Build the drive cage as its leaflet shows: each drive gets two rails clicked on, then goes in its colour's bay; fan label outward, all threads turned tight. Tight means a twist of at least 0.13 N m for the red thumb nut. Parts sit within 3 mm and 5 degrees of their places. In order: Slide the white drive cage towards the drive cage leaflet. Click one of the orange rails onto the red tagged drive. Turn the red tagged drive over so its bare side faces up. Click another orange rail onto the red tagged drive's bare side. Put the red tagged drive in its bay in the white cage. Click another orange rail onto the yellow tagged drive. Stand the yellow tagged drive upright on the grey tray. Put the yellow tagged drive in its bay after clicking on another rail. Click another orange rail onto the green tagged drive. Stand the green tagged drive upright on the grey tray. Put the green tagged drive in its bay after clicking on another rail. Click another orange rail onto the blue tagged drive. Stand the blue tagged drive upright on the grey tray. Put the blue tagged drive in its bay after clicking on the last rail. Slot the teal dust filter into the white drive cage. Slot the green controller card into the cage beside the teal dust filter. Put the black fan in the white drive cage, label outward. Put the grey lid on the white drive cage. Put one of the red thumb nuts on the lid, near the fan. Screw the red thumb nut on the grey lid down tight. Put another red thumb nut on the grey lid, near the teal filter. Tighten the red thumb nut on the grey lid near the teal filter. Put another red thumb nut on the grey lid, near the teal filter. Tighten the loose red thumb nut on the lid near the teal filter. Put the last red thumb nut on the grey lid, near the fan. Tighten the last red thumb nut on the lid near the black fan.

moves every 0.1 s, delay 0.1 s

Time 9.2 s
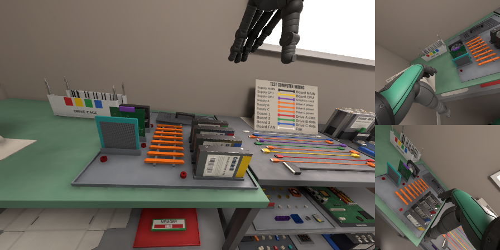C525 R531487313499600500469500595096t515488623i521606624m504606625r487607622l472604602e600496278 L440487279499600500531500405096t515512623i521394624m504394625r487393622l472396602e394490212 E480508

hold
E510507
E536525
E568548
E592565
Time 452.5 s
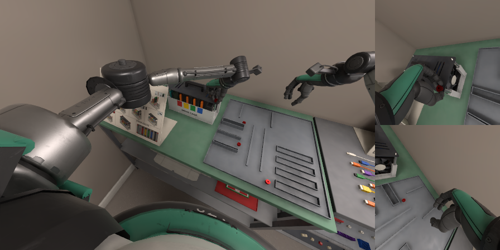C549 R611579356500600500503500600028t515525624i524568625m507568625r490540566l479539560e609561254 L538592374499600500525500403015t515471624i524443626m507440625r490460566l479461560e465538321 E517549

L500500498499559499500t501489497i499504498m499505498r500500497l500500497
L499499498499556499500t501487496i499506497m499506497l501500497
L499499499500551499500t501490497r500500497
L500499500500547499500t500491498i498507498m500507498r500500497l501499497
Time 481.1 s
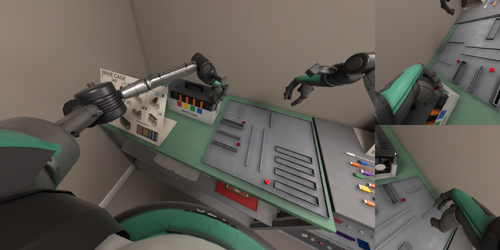C548 R611579357500600500503500600028t515525624i524568625m507568625r490540566l479539560e608561254 L539592372501600500415500447004t516463623i522451622m507439625r490457556l478458551e443551321 E517549

L496499504500476501500t494509500i501488502m499493499r500501502l500501501e505508498
L496499505500456501500t494507501i501490503m499497500r500503503l501503503e511511497
L497500504500446500500t497510501i502484503m499494500r500502506l500501504e521506499
L499501502501446501500t502505501i501487502m499499501r500501504l500501503
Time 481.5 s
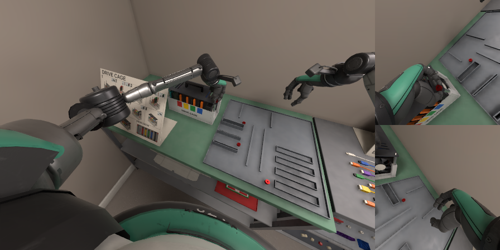C548 R611579356500600500503500600028t515525624i524568625m507568625r490540566l479539560e609561254 L538592373500600499447499415019t511470624i523439625m507434625r490459558l478460552e445554320 E517549

L501501501502464501500t503502500i501491500r500500503l501501506
L501500499501486501500i500499500m500501500r500499504
L500500499500497501500t502499500i500503500
Li500504500r500500502
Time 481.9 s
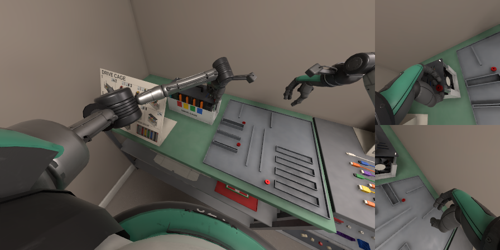C549 R611579356500600500503500600028t515525624i524568625m507568625r490540566l479539560e608561254 L538592373500600500487500401027t514473624i524430625m506433625r490459563l479461559e453555319 E517549

Lr500500502
Li500501500r500501501
Lt500499500i500502500m500502500r500501501
L501499500t500496500i500505500m500505500
L501499500i500505500
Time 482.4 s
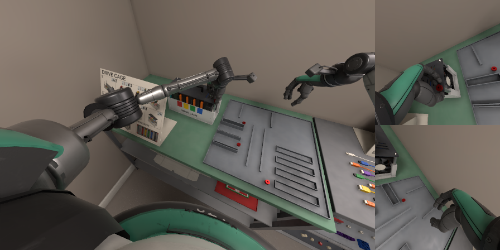C549 R611579356500600500503500600028t515525624i524568625m507568625r490540566l479539560e609561254 L538592373500600500487500401025t515473624i524433625m506433625r490459565l479461559e454554319 E517549

Lt500496500i500505500m500505500
Lt500496500i500505500m500505500
Lt500496500i500505500m500505500
Lt500499500i500505500m500500499
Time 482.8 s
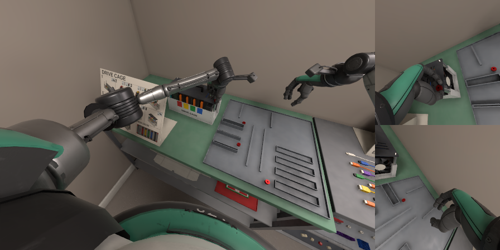C549 R611579356500600500503500600028t515525624i524568625m507568625r490540566l479539560e609561254 L538592373500600500487500401014t515468624i524440626m506439626r490460566l479461559e454554319 E517549

Lt500501500i500506500
Lt500495499i500502499m500504499
Lt501483495i498506497m499510497r500500498l500499499
Lt502476491i498509495m499513495r500500497l500500497
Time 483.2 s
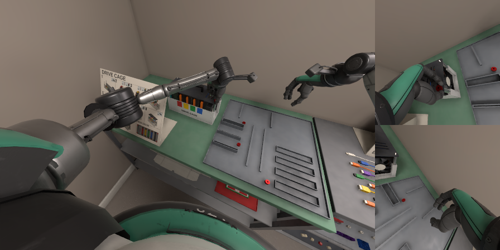C549 R611579356500600500503500600028t515525624i524568625m507568625r490540566l479539560e609561254 L538592374500600500487500401012t515468625i524444626m506439625r490460566l479461559e454554319 E517549

Li498509496l501500497
L500499500500501500500r500500497l501500497
L500499500500510500500t502479492m500512495r500500497l501499497
L500499500500520500500i498509497
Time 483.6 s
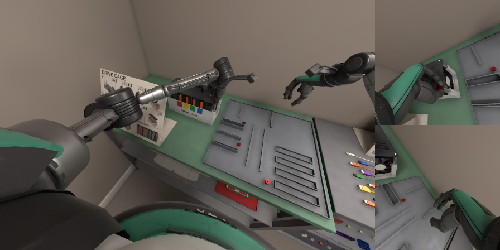C549 R611579356500600500503500600028t515525624i524568625m507568625r490540566l479539560e609561254 L538592373500600500486500401008t515465624i524445625m506441625r490460562l479461556e454554319 E517549

L500499499500525499500r500500497l500500498
L500499499500526499500t500479492l500500498
L500499499500526500500
L500499499500525500500r500499498l500499498e487496501
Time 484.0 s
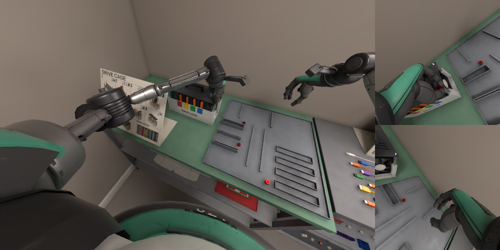C549 R611579356500600500503500600028t515525624i524568625m507568625r490540566l479539560e609561254 L539592373500600500454500411007t518465624i524446625m506441626r490460559l479460553e448555319 E517549

L500499499500516499500t496480493
L500499499500506499500
Lt494479491m499512494r499499499l500499499
Lt494476490i497510496m499513494
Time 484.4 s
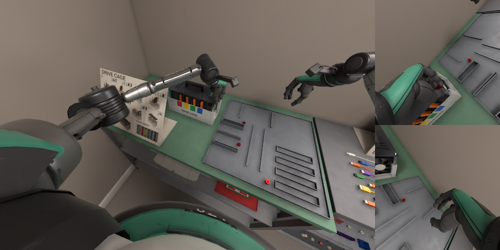C549 R611579356500600500503500600028t515525624i524568625m507568626r490540566l479539560e609561254 L538592373500600500434500425006t520464624i524446625m506442625r491459557l479460552e444554319 E517549

Lt495474488i497511495m500514493r499499499
L500499500t495473487i497512494m500515492r500498499
Lt494473487
Li498511495
hold
L499498500t493474488m501516492
hold
